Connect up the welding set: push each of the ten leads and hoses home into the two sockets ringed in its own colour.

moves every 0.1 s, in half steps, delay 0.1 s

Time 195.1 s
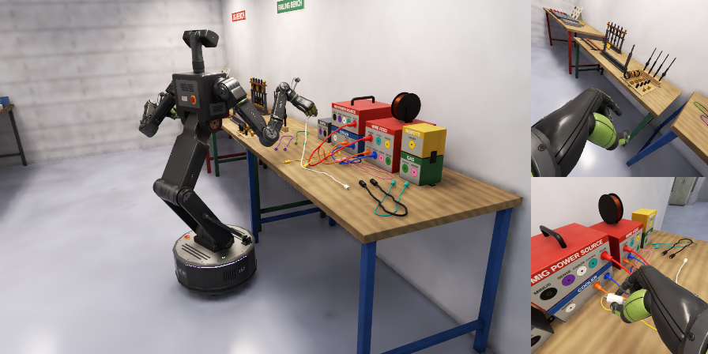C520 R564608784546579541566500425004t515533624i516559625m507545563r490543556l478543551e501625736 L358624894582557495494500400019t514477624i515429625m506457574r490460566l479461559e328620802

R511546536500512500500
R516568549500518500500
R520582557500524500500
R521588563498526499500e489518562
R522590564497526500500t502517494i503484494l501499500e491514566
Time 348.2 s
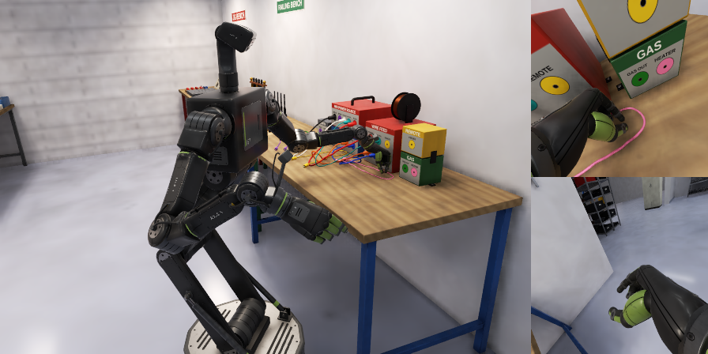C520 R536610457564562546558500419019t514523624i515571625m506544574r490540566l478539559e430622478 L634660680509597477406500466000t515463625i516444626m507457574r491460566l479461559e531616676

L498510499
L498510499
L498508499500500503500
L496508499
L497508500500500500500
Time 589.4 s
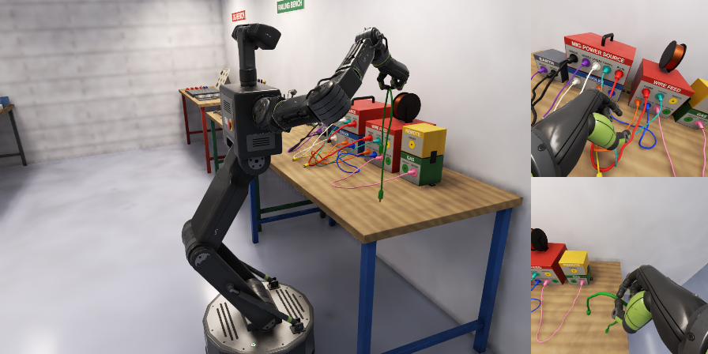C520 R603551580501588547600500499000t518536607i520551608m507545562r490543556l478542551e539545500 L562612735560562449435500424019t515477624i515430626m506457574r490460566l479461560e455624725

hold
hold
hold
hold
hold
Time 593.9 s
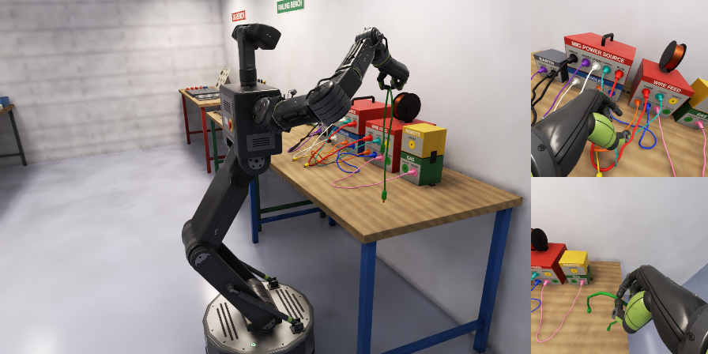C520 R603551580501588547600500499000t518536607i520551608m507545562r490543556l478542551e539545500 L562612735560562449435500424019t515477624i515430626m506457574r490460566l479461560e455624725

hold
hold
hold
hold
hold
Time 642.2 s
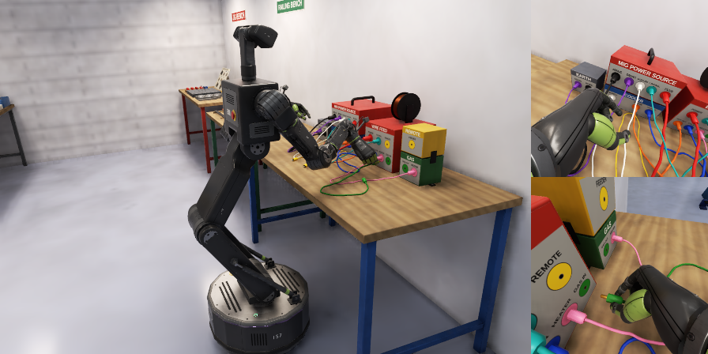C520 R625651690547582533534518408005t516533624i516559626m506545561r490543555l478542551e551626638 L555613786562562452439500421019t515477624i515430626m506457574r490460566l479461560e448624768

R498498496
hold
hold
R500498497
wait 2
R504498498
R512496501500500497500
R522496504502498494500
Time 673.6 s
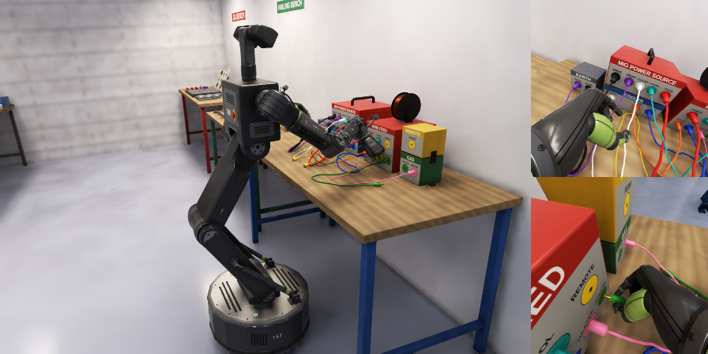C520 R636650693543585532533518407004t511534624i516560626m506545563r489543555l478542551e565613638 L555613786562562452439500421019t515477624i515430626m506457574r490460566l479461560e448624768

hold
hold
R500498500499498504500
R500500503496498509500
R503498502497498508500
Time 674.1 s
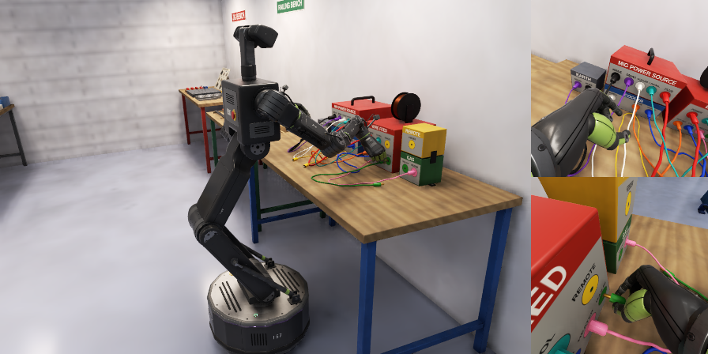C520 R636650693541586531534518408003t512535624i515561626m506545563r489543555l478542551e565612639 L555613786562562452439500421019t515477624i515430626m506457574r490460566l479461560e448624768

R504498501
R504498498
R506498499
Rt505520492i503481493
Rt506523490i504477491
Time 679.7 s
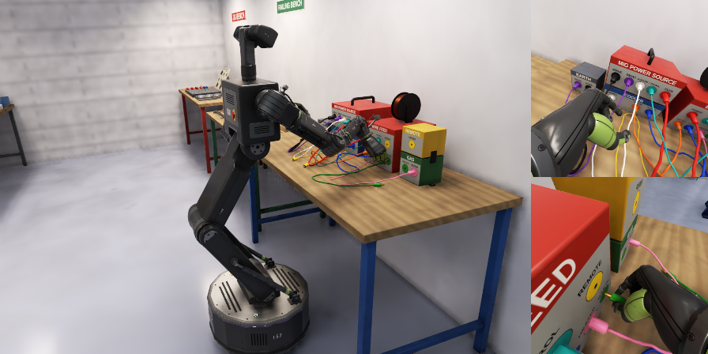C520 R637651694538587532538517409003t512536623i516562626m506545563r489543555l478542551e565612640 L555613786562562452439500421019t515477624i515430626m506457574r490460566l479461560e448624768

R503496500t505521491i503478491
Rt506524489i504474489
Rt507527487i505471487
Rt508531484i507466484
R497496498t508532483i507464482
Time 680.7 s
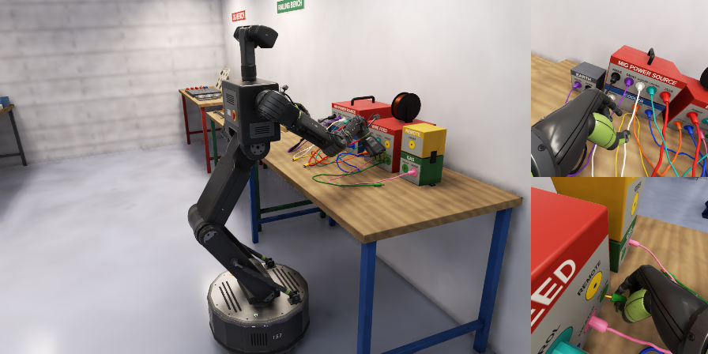C520 R636650694538587532538517409001t510538622i517562626m506545562r489543555l478542551e566612638 L555613786562562452439500421019t515477624i515430626m506457574r490460566l479461560e448624768

hold
Rm500499501
hold
hold
R500496500
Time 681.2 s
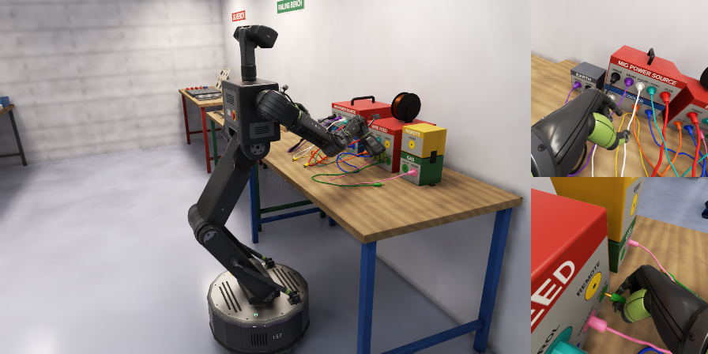C520 R636650693538587532538517409002t512536623i515562626m506545562r489543555l478542551e566612638 L555613786562562452439500421019t515477624i515430626m506457574r490460566l479461560e448624768

R502494501
R503494500
R503496500
R503498500
R504498501
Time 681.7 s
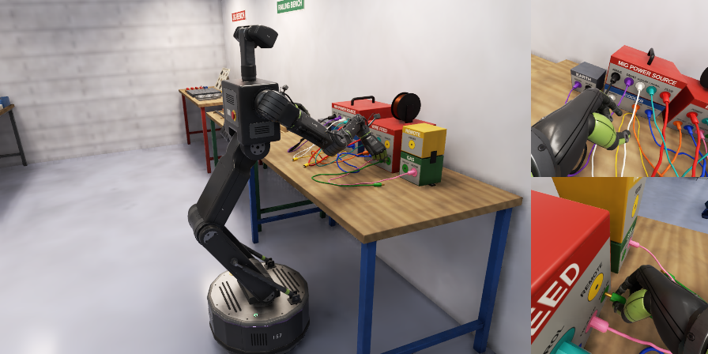C520 R637649694538587532538517409002t512536623i515562626m506545562r489543555l478542551e566611639 L555613786562562452439500421019t515477624i515430626m506457574r490460566l479461560e448624768

hold
Rt504517494i503481494
Rt505521492i504477492
Rt506524490i505474490
Rt506527488i505470487
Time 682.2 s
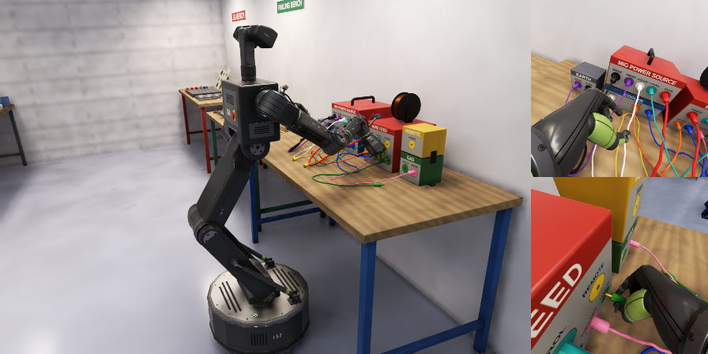C520 R637649694538587532538517409002t511537623i515562626m506545562r489543555l478542551e566610640 L555613786562562452439500421019t515477624i515430626m506457574r490460566l479461560e448624768

Rt507531484i507466483
R497496498t508532483i507464482
R494496495
R492496494t509525488i504472487
R492494497t509517493i503479492m500501499
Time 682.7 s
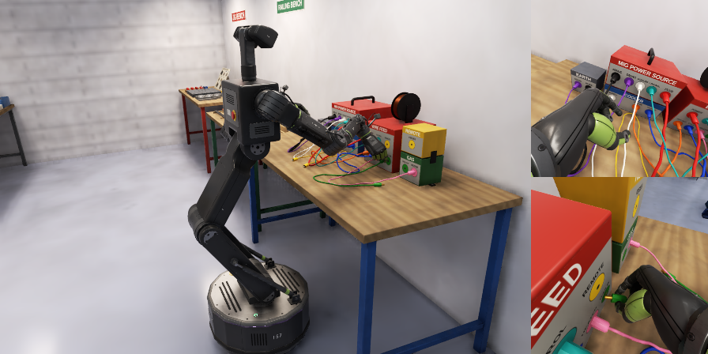C520 R637649694538587532538517409000t508538622i516561626m506545562r489543555l478542551e566611639 L555613786562562452439500421019t515477624i515430626m506457574r490460566l479461560e448624768

Rt509513495i502483494
hold
R498498496i500483494m500500501
hold
hold
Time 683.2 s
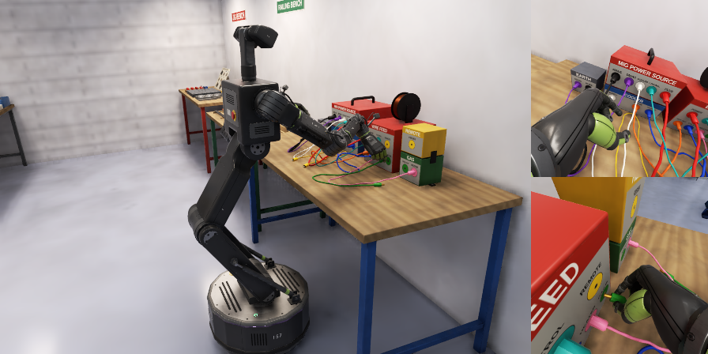C520 R636649694538587532538517409003t512536622i517561626m506546562r489543555l478542551e566611639 L555613786562562452439500421019t515477624i515430626m506457574r490460566l479461560e448624768

hold
hold
R501500498
R501502498500502503500
R503500500
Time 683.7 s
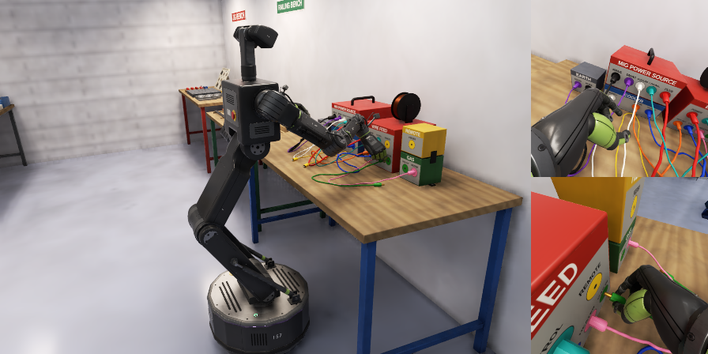C520 R636649694538587532538517409003t513536622i516561626m506546563r489543555l478542551e566611639 L555613786562562452439500421019t515477624i515430626m506457574r490460566l479461560e448624768

R503498500500500500500
R503496500
R503496500
R503496500
Rt504520493i503480493
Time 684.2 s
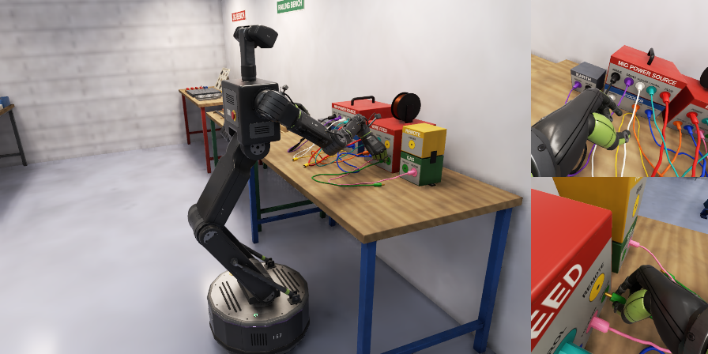C520 R637649694537587532537517409003t513536622i516561626m506546563r489543555l478542551e566610640 L555613786562562452439500421019t515477624i515430626m506457574r490460566l479461560e448624768

Rt505523491i504476491
Rt505526489i505473489
Rt506528486i506469486
Rt507531484i507466483
Rt508532483i507465482
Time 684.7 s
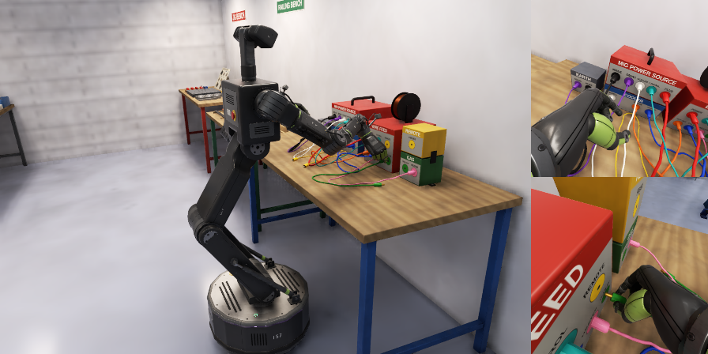C520 R637649694537587532537517409002t511537622i515562626m506546563r489543555l478542551e566610640 L555613786562562452439500421019t515477624i515430626m506457574r490460566l479461560e448624768

Rt508527487i506469486
Rt507519492i504477491m500500499
Rt507514495i502483494
hold
R495498496
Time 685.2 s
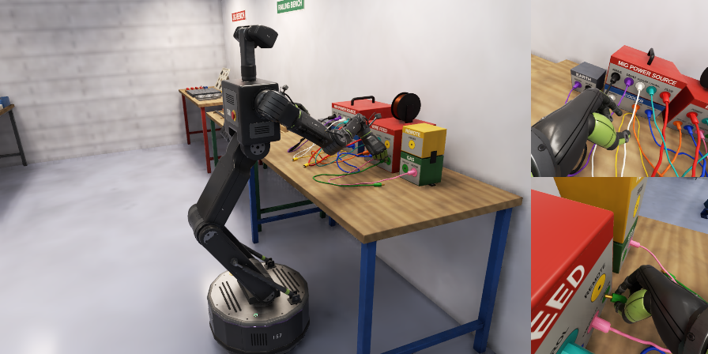C520 R637649694537587532537517409002t510537622i516562626m506546562r489543555l478542551e566610640 L555613786562562452439500421019t515477624i515430626m506457574r490460566l479461560e448624768

R492500494
R494508491
R498514493
hold
hold
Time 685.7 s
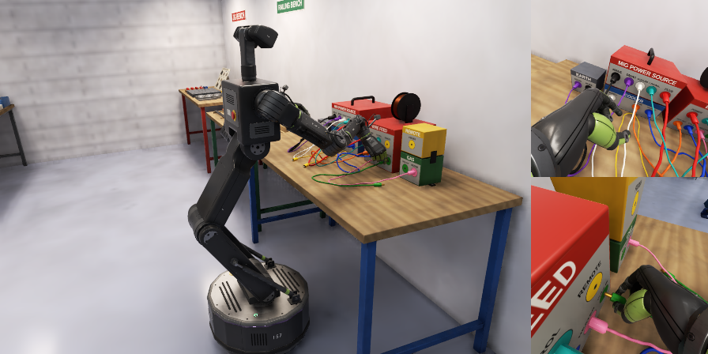C520 R637651693537587532537517409003t512536623i515562626m506546562r489543555l478542551e566611639 L555613786562562452439500421019t515477624i515430626m506457574r490460566l479461560e448624768

hold
hold
R501498498501502498500
R503498500
R504498501
R506498499
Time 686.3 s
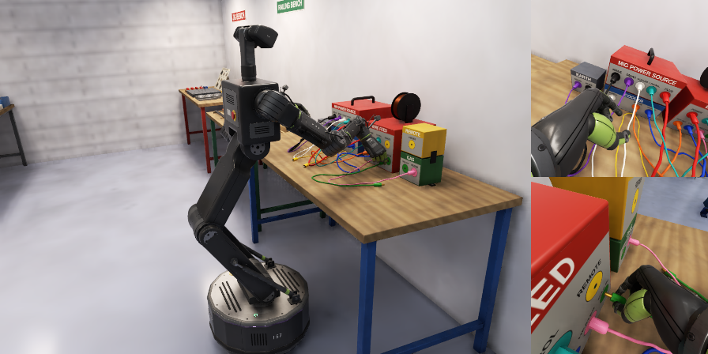C520 R637651694538587532536517409003t512536623i515562626m506546562r489543555l478542551e566611640 L555613786562562452439500421019t515477624i515430626m506457574r490460566l479461560e448624768

R506496499t504518494i503481494m500500501
Rt505521492i504478492
Rt506524490i505474490
Rt507526488i506470487
Rt508529486i507467484
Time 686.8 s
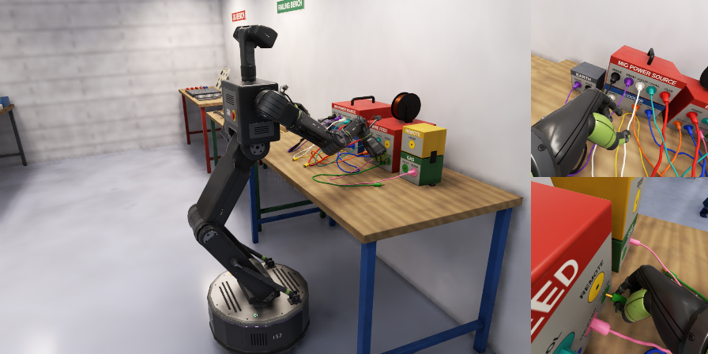C520 R638652694538587532536517408002t510537622i515562626m506545562r489543555l478542551e566611640 L555613786562562452439500421019t515477624i515430626m506457574r490460566l479461560e448624768

Rt509532484i507464482
R497496498
R495496496
R494494495t509529485i506467484
R492492497t508522491i503476490m500500499
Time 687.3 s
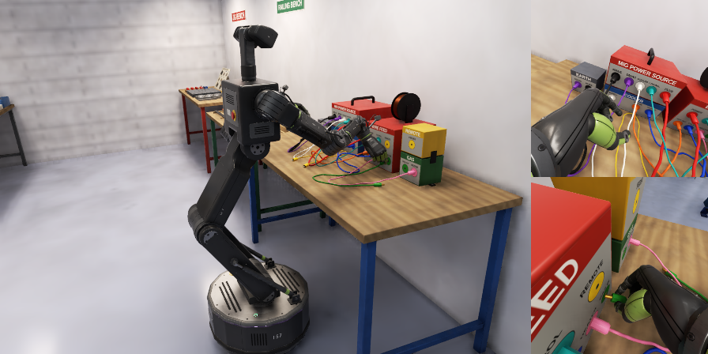C520 R637651694538587532536517409001t509538622i516561626m506546562r489543555l478542551e566611640 L555613786562562452439500421019t515477624i515430626m506457574r490460566l479461560e448624768

R495492496t508514495i502484494
hold
hold
Rm500500501
hold
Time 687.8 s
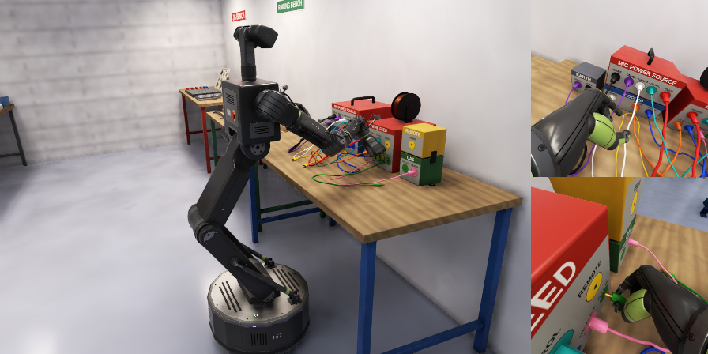C520 R637650693538587532536517408002t512537623i516562626m506545562r489543555l478542551e566611639 L555613786562562452439500421019t515477624i515430626m506457574r490460566l479461560e448624768

R498498499
R497500500500502500500
R497500500500506500500
R500498500
R504498498
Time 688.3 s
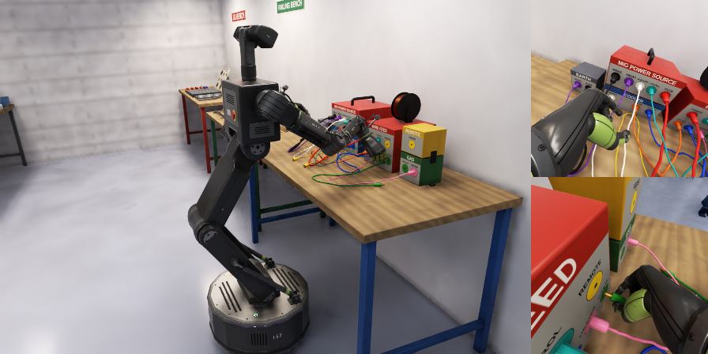C520 R636651694539587531535517408003t512537623i516562626m506545562r489543555l478542551e565611641 L555613786562562452439500421019t515477624i515430626m506457574r490460566l479461560e448624768

R506498499
R504498501
R503496500t504517494i502481494
Rt505520492i503477492
Rt506524490i504474490
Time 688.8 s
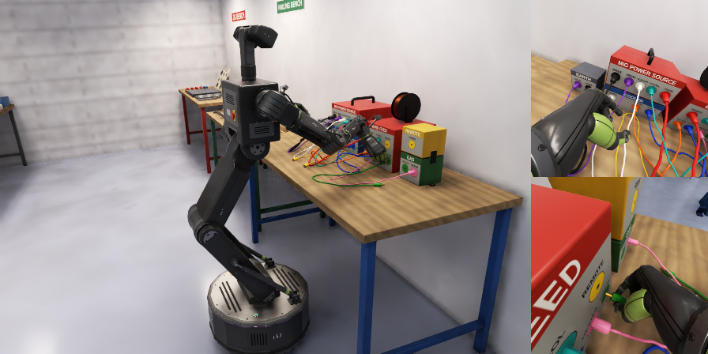C520 R637651694539587530534517407002t511537623i516562626m506545562r489543555l478542551e565610642 L555613786562562452439500421019t515477624i515430626m506457574r490460566l479461560e448624768

Rt507527487i505471487
Rt508531484i506466483
R497496498t509532483i505465482
R492496497t510528486i504468484
R491492496t509521491i502475490m500500499
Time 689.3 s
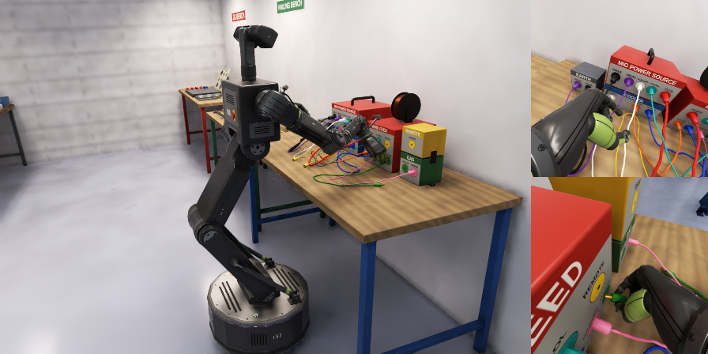C520 R637651694539587531534517408000t509539622i517561626m506546562r489543555l478542551e565610642 L555613786562562452439500421019t515477624i515430626m506457574r490460566l479461560e448624768

R491486496t509513495i502483494
R494488498i497483494
Rt509512496i491484494
Ri498483493m500500501
Ri502483494
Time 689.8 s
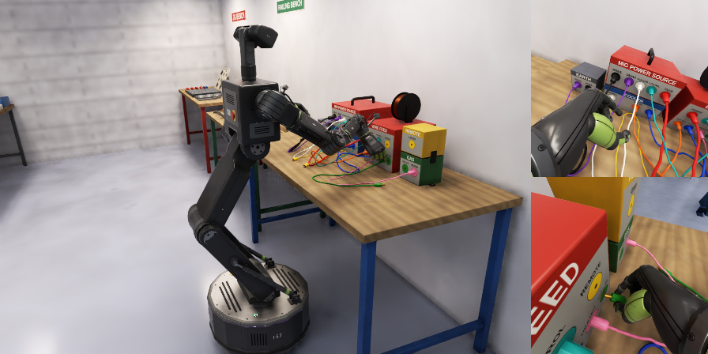C520 R636649694539587531534517408002t512536622i516562627m506545562r489543555l478542551e565611641 L555613786562562452439500421019t515477624i515430626m506457574r490460566l479461560e448624768

hold
hold
hold
R496498495500492500500t502517494i502484495
R498498493500484500500
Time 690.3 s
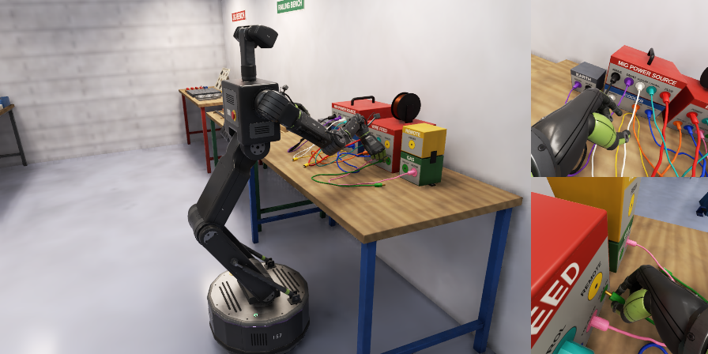C520 R636649694539587531534517408003t515535623i516561626m507545562r489543555l478542551e565611641 L555613786562562452439500421019t515477624i515430626m506457574r490460566l479461560e448624768

R498500493500480500500
R500498497500480500500
R501498496
hold
hold
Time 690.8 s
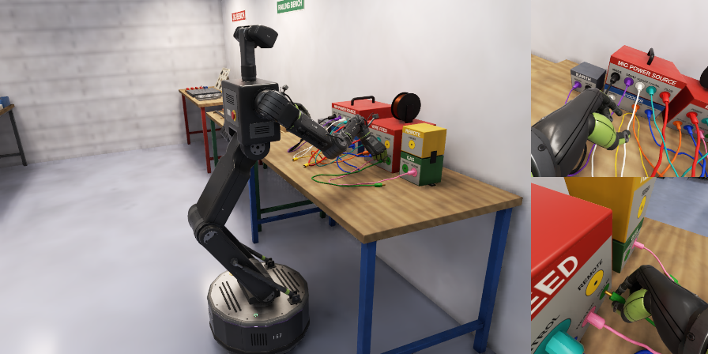C520 R636649694534587536547517413003t514536623i516562627m507545562r489543555l478542551e566613635 L555613785562562452439500421019t515477624i515430626m506457574r490460566l479461560e448624768

hold
Rt502516494i502483494
R501498498
R503498500
hold
R503496500
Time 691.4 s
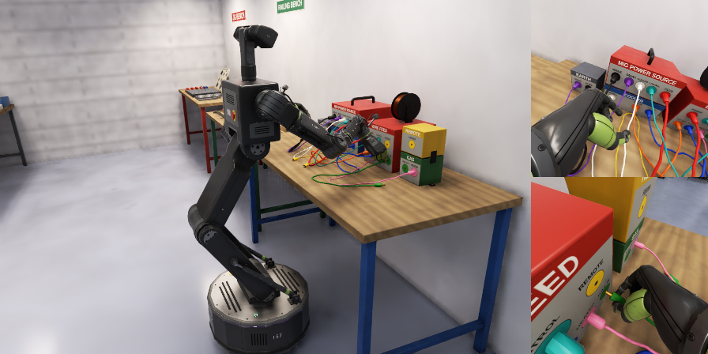C520 R636649694534587535547517413003t514536623i515562626m507545562r489543555l478542551e566613636 L555613786562562452439500421019t515477624i515430626m506457574r490460566l479461560e448624768

R504496501t502515494
hold
R501498498
R500498497501498498500
hold
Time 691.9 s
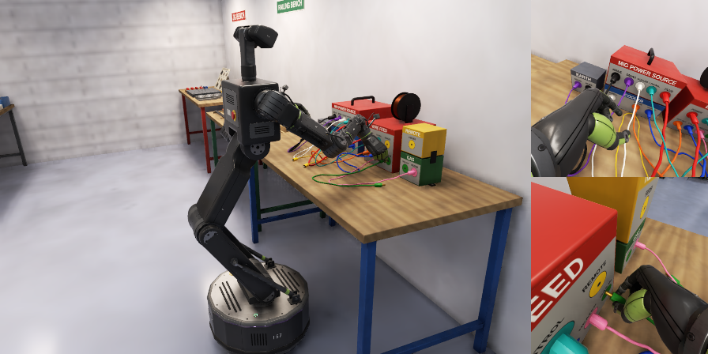C520 R637649694534587535547517413003t513536623i515562626m507545562r489543555l478542551e566612636 L555613786562562452439500421019t515477624i515430626m506457574r490460566l479461560e448624768

hold
hold
hold
R502498497t502516494i503483494
R504496498
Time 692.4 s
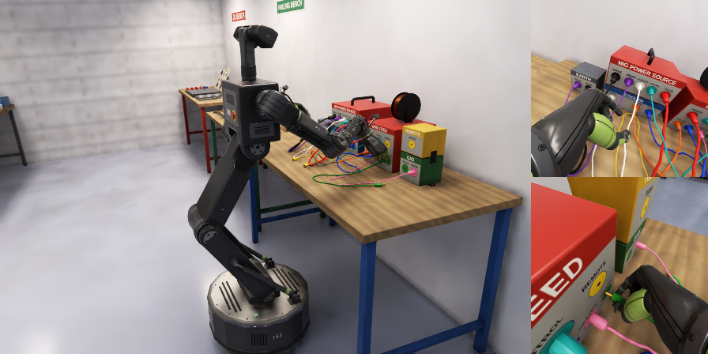C520 R637649694534587536548517414003t512536623i515562626m507545562r489543555l478542551e566613636 L555613786562562452439500421019t515477624i515430626m506457574r490460566l479461560e448624768

R504496498
Rt504519493i503479493
Rt506522491i504476491
Rt506519493i503480493
Rt505516494i497484494
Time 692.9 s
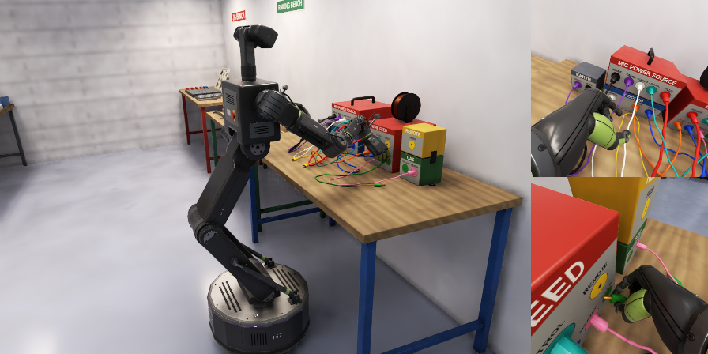C520 R638649694534587536548517414000t509539622i526558626m507546563r489543555l478542551e566612636 L555613786562562452439500421019t515477624i515430626m506457574r490460566l479461560e448624768

Rt508512496
Rt510512496
Rt510514495
hold
hold
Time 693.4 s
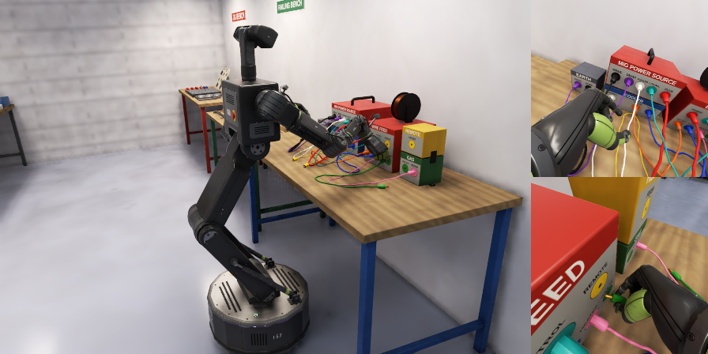C520 R638649694534587536548517414003t510536622i515561626m507546563r489543555l478542551e566612636 L555613786562562452439500421019t515477624i515430626m506457574r490460566l479461560e448624768

Rt508519493i503481493
R498498496t508524490i504476490
R492498494t509527488i505473488
R490502493t509529486i505472487
R493512492t507521491i503480492e500502493
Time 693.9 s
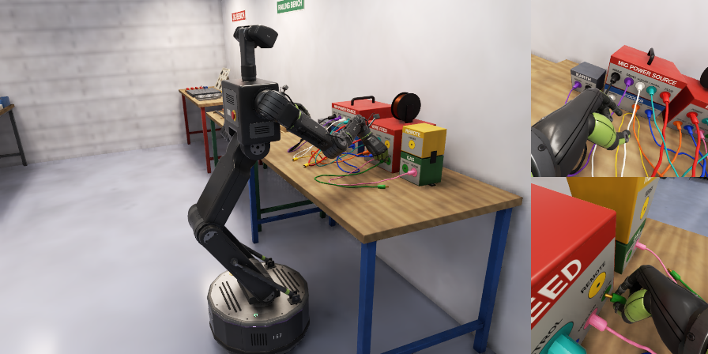C520 R637649694534587536548517414002t511536622i516561626m507546563r489543555l478542551e566613636 L555613786562562452439500421019t515477624i515430626m506457574r490460566l479461560e448624768

R499520492t506516495i501485495
Rt507515495
R498504496
R498498499t505516494i503483494
hold
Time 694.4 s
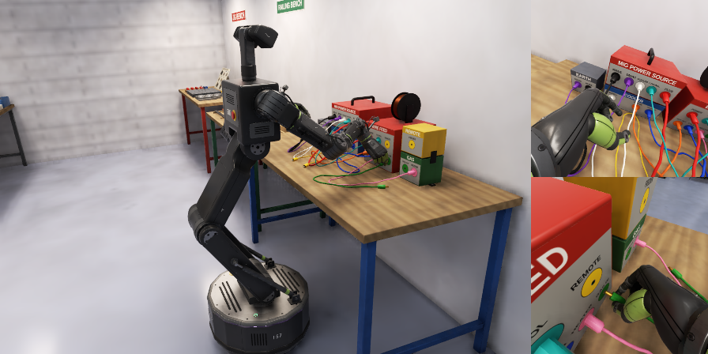C520 R637653693534587536548517414003t514536623i515562626m507546563r489543555l478542551e566613634 L555613786562562452439500421019t515477624i515430626m506457574r490460566l479461560e448624768

hold
hold
R488498493
R474496488t502516494
R452496477500494497500
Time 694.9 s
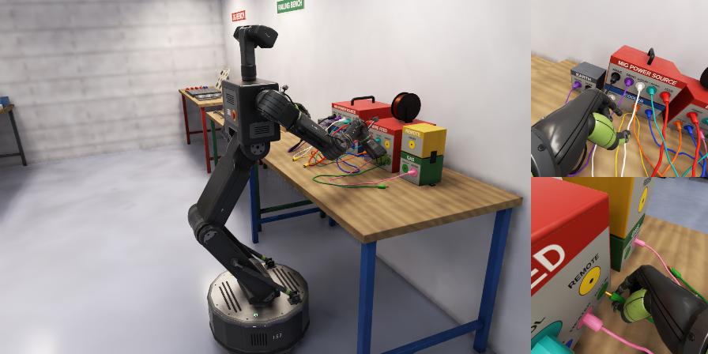C520 R635653692534587536548517414003t514536623i516562626m507546563r489543555l478542551e565614634 L555613786562562452439500421019t515477624i515430626m506457574r490460566l479461560e448624768

R435494467499486492500
R425494457496478485500t502517493i502481493e477538413
R421492452497472480500t503521492i503478492e475530402
R421494452497470480500t504524490i504474490e472522400
R426498455497470480500t505527487i505471487e471514404
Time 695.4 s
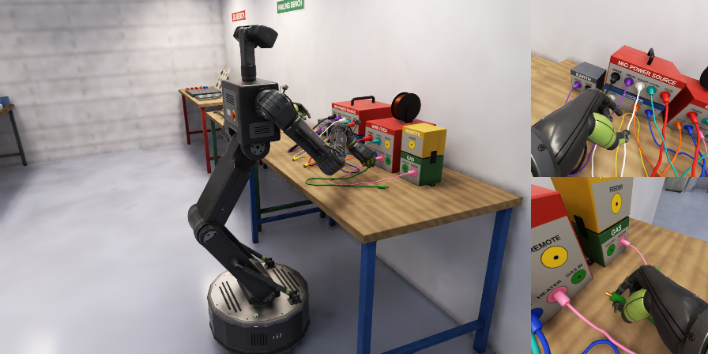C520 R617651683537583540564508424002t512537622i517562626m507546563r489543555l478542551e560623615 L555613786562562452439500421019t515477624i515430626m506457574r490460566l479461560e448624768

R443512466499476484500t506529485i506467484
R464526478500484490500t507532483i507464482
R483528490501492496500t506529486i506467485
R495520496t505522491i504475490m500500499
R500510497500500500500t504514495i502483494
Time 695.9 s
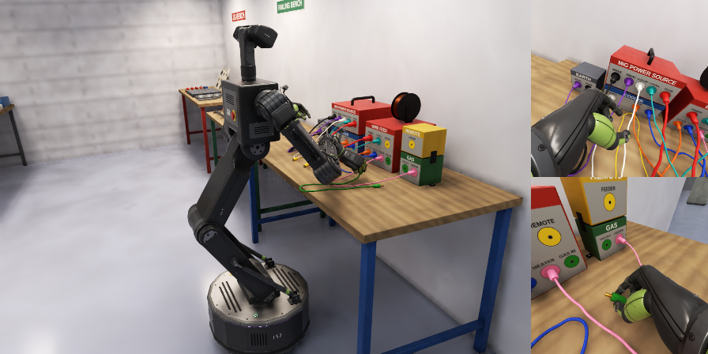C520 R606656677539580546576501435001t511538622i517562626m507546563r489543555l478542551e553626597 L555613786562562452439500421019t515477624i515430626m506457574r490460566l479461560e448624768

Rt505514495
Rt507513495i495484494
Rt508514495m500500501
hold
hold
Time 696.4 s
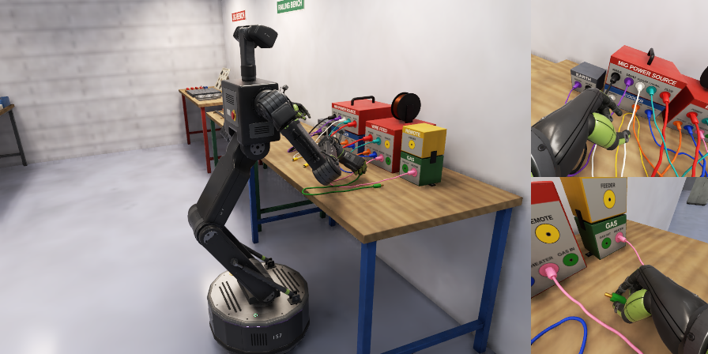C520 R606657676539580546576500435003t512536623i515562626m507545562r489543555l478542551e553626597 L555613786562562452439500421019t515477624i515430626m506457574r490460566l479461560e448624768

R498500499
R498504499
R498508499
R500510497
R498510496t503516494i503483494
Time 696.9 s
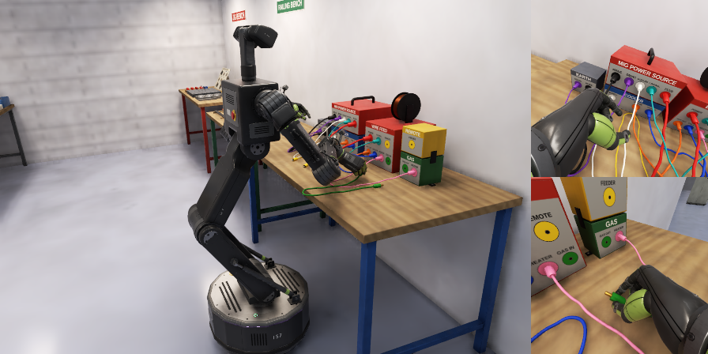C520 R606658677539580546576500435003t513536623i515562626m507545562r489543555l478542551e552627597 L555613786562562452439500421019t515477624i515430626m506457574r490460566l479461560e448624768

R497510498
R497510498
R498508499
R500508497501498498500
R498510496t502515494
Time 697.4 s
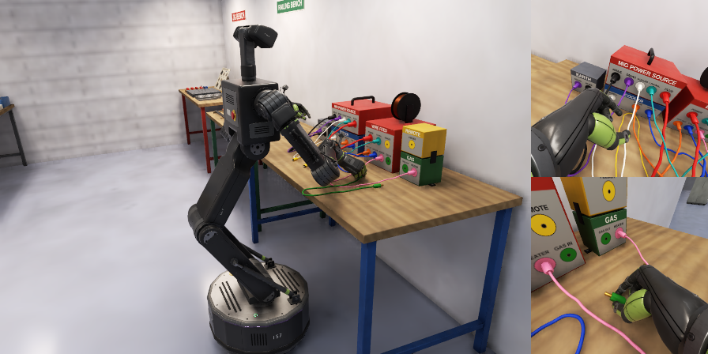C520 R606661677539580546576500435003t513536623i516562626m507546563r489543555l478542551e551627597 L555613786562562452439500421019t515477624i515430626m506457574r490460566l479461560e448624768

R498510496
R500510497t502516494i503482494
R500496497t502521492i503478492
R498494496
hold
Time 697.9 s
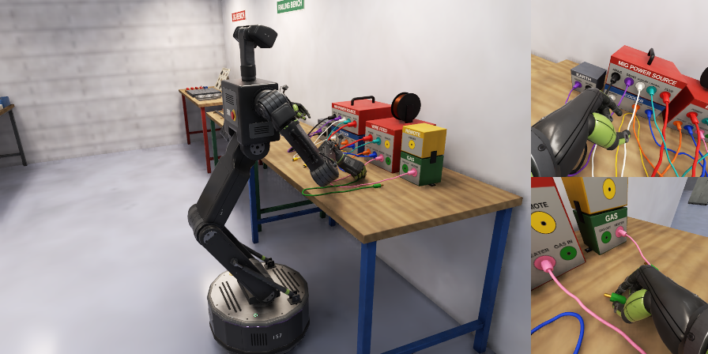C520 R606662677539580546576500436002t512536622i515562626m507546563r489543555l478542551e551628597 L555613786562562452439500421019t515477624i515430626m506457574r490460566l479461560e448624768

Rt504520492
hold
hold
Rt502510497i502488497
Rt499500500i500499500
